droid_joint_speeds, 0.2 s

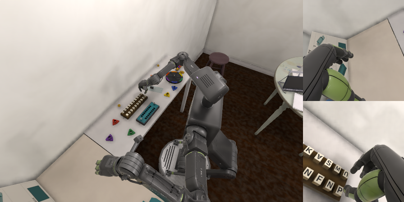R joints 96 52 -102 116 -129 77 -93, 508 -219 87, 3 -1 -100, 96 -26 3, 15, tips 15 26 124, 15 67 125, 6 44 75, -10 40 66, -21 39 60. L joints 29 109 7 94 109 -87 6, 349 491 380, 0 0 -100, -100 0 0, 96, tips 15 12 123, 21 -106 124, 4 -106 125, -13 -107 122, -28 -104 102. Torso joints 345. Base. Camera 131 643 1087, 21 -60 -77, -94 -33 0

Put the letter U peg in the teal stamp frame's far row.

[-0.19, -0.04, -0.05, -0.41, -0.10, -0.35, -0.17, 0.84, 0.000, 0.000, 0.000, 0.000, 0.000, 0.000, 0.000, 0.000, 0.000, 0.000, 0.000, 0.000, 0.000, 0.000, 0.000, 0.00, 0.00, 0.00, 0.00, 0.00, 0.00, 0.00, 0.00, 0.000, 0.000, 0.000, 0.000, 0.000, 0.000, 0.000, 0.000, 0.000, 0.000, 0.000, 0.000, 0.000, 0.000, 0.000, 0.000, 0.000, 0.000, 0.00]
